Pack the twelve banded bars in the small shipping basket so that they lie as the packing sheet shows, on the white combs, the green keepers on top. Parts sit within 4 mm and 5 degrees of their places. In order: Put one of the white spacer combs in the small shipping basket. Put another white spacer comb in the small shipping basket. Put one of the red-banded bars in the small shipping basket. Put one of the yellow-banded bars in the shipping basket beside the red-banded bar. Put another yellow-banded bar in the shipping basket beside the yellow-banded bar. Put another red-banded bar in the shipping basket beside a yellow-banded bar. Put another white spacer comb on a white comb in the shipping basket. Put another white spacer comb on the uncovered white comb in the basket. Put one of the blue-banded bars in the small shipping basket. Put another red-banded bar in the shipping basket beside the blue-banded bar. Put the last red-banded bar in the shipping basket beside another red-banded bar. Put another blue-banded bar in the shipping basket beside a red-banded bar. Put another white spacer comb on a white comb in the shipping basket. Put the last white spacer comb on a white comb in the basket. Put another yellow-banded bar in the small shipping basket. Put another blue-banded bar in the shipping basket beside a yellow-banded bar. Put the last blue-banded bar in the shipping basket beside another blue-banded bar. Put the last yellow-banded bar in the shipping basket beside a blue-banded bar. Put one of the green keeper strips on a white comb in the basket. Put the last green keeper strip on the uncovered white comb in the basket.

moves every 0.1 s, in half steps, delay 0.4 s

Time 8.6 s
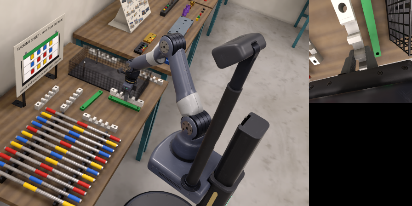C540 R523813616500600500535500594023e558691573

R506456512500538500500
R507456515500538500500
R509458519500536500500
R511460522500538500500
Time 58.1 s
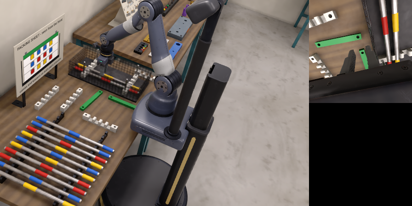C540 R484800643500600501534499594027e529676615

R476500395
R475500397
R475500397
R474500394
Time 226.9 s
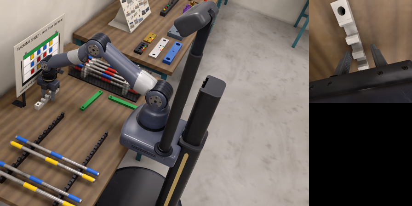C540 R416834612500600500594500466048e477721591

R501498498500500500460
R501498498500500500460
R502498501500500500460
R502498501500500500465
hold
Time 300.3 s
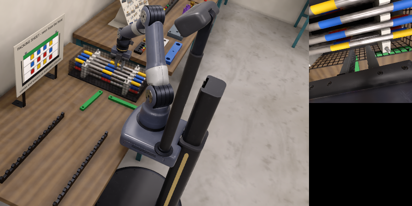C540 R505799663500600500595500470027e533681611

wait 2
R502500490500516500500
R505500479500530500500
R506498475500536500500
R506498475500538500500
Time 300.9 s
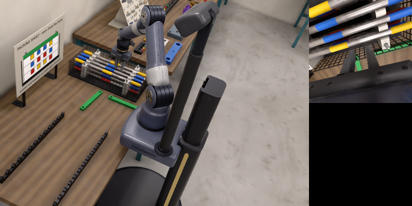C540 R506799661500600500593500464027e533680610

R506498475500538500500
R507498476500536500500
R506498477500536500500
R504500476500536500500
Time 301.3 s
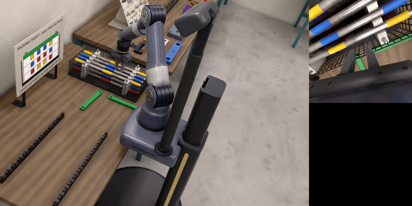C540 R506800658500600500585500448027e533679608

R506500475500536500500
R504500476500536500500
R506500475500538500500
R506498475499538502500
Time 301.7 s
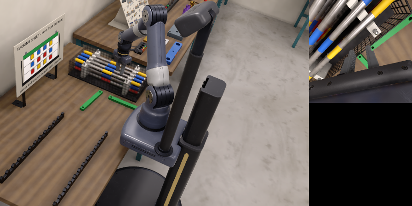C540 R507799653500600500567500426027e534677605

R506498477499536502500
R506500477500536500500
R506500475498536499500
R504498476500536500500
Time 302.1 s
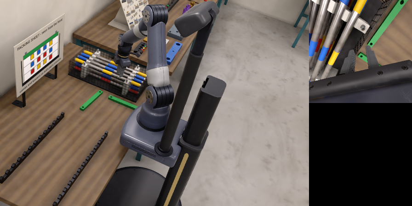C540 R508800648500600500544500410027e535675602

R504498476500536500500
R506500475500536500500
R506500475500536500500
R507498473500536500500
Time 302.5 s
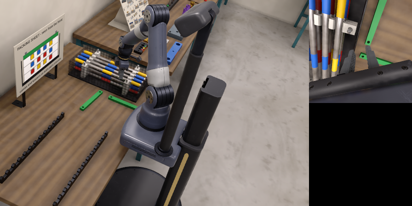C540 R510800643500600500518500402027e536674599

R507498469500536500500
R509500462500534500500
R508500464500524500500
R507500469500512500500
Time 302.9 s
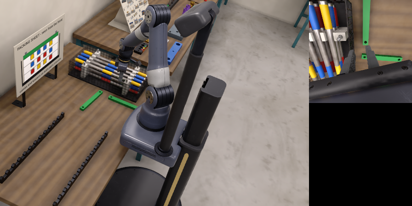C540 R511799637500600500490500400027e537672596

R503500482
hold
hold
hold
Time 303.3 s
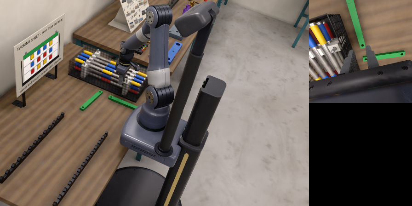C540 R512799630500600500467500406027e538670592

hold
hold
R502500501
hold
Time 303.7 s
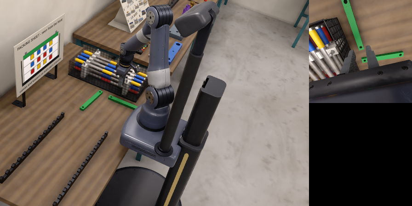C540 R512800628500600501466501406027e538670591

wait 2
R503516500500500500540
R503536500500500500540
R503552500500500500537
R502560497
R502564497
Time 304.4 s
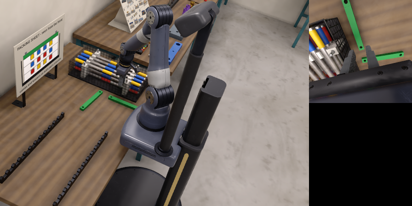C540 R513800628500600501466501406027e538670591

R501564498
R503566500
R503566500
R501562498
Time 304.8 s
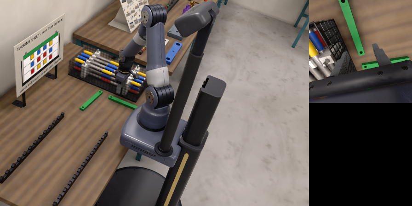C540 R513812628500600500466500406062e533675599

R500556500
R500546500
R500532500
R501516498
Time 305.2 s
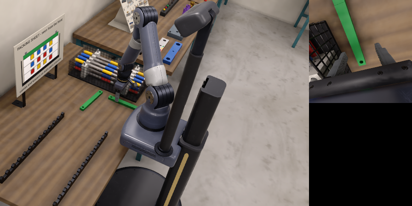C540 R513826627500600500466500406068e525684611

hold
hold
hold
R502500501500500500460
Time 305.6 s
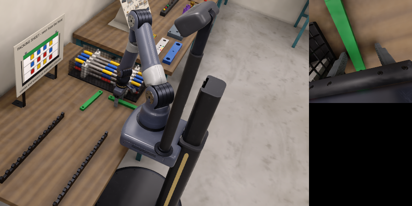C540 R513835628500600500466500406068e520693618

R502500501500500500460
R501500498500500500460
R501500498500500500460
R501498498500500500460
R500498500500500500465
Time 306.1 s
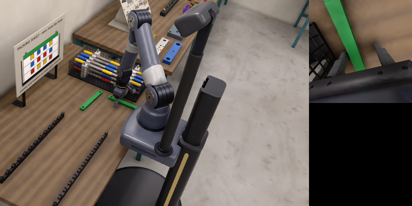C540 R513835628500600500466500406062e519693619

hold
hold
R501490498
R501472498
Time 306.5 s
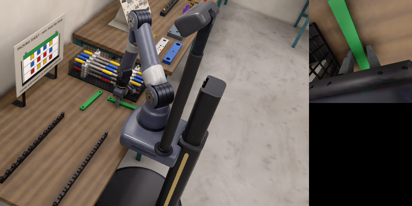C540 R513835628500600500466500406026e519693619

R500448500
R500428500
R500428500
R501448498
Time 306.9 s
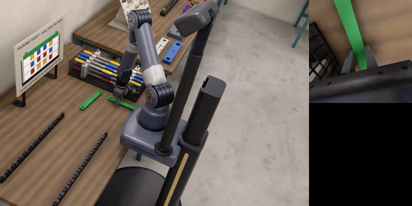C540 R513835628500600500466500406023e520693618

R501472498
hold
hold
hold
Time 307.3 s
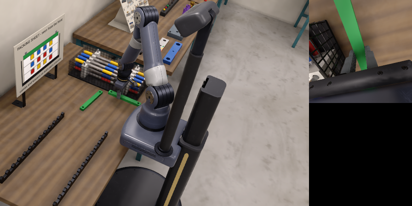C540 R513821628500600501466500406023e526682608

R502480501
R502458501500496500500
R502442501500486500500
R503438502498474499500
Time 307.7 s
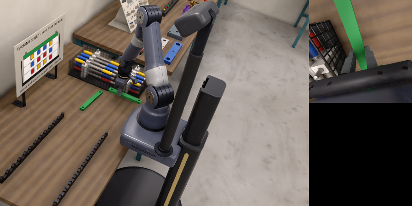C540 R513818627500600500466500406023e528679606

R505444503498466499500
R504454505500464500500
R505458506500462500500
R507458507500462500500
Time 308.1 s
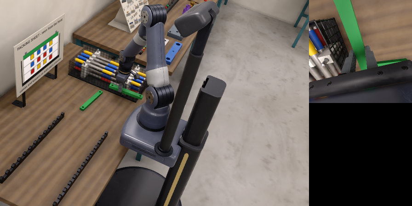C540 R513809628500600500473500404023e533675599

R510458510500462500500
R512458511500462500500
R514462512500464500500
R516464516500464500500
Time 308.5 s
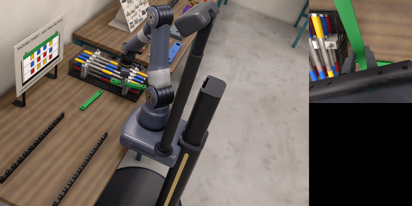C540 R515799629500600500501500400023e539670591

R518466520500462500500
R521470522500462500500
R524474524500462500500
R526480526500462500500
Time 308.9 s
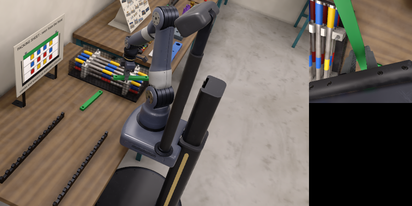C540 R517790631500600500529500404023e544667585

R528486530501462498500
R530492531501464498500
R531498529500464500500
R530500531500462500500
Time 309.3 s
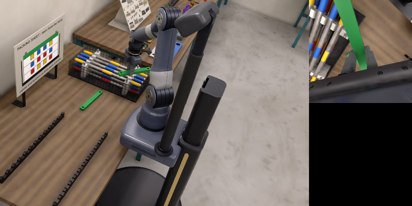C540 R522784636500600500555500416023e548666583

R530500531501462498500
R531498532501462498500
R535498534501464498500
R538500536500466500500
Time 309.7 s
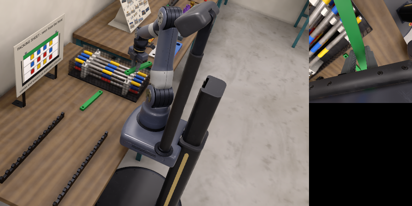C540 R528783643499600500576500435023e549667585

R531500532500478500500
R523500523501490498500
R512498514501496498500
hold
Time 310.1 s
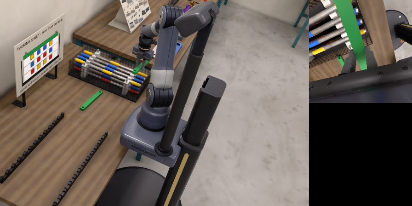C540 R535782650500600500591500458023e550668589

hold
hold
hold
R484504506
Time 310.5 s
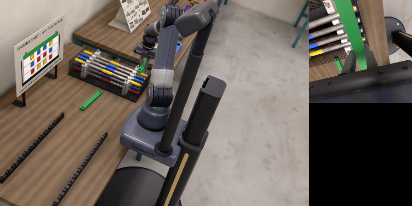C540 R539782655500600500594499466023e552669593

R464514516
R443534529
R433552533
R446566525
R471570514
R489560505
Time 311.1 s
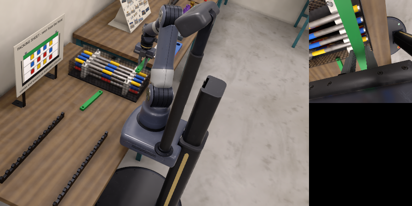C540 R536784656501600500594499466023e550670595

R497546500
R501536498502500501500
R501532498
R501530498
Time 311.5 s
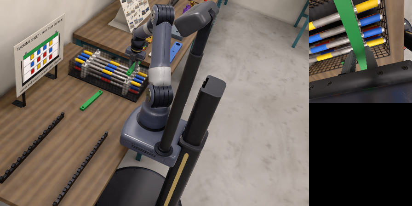C540 R525797662501600499594499466023e543677608

R501528498
R501518498
hold
hold
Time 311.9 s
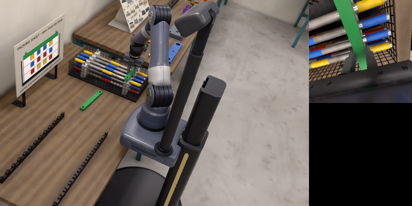C540 R524806662500600500594500466023e541681613

R501500498500500500514
R501500498500500500508
hold
R500500500
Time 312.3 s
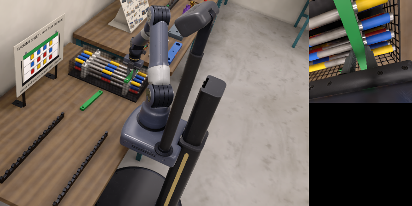C540 R524810662500600500594500466023e540683616

hold
hold
R500482500
R498466499
R488460489
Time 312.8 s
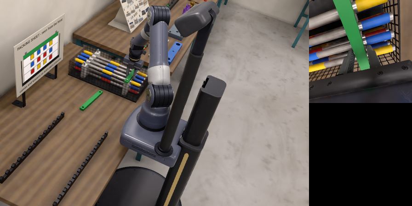C540 R524810662500600500594500466031e540683616

R473462476
R451470458500502500500
R433480443
R421488435500504500500
R421494435500506500500
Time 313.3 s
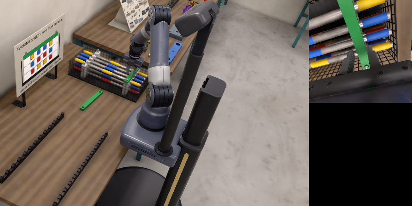C540 R523805661500600500594500466031e540680612

R421496435499506502500
R420498434499504502500
R418498435499504502500
R418500435499506502500
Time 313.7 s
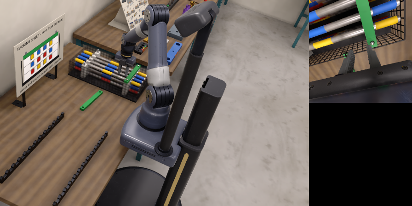C540 R510800650500600500593500464031e535676603

R421500435499506502500
R423500436500506500500
R428500439
R438500449499502502500
